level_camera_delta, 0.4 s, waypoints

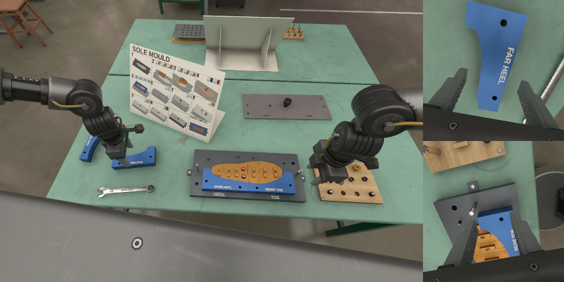R 322 569 225, 1 100 0, -5 0 -100, 45. L -316 647 335, 0 100 0, 11 0 -99, 70. Base. Head 9 59. Camera 1517, 0 85 52, 100 0 0

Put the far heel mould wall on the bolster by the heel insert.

R500500500 L512544500 B500500500
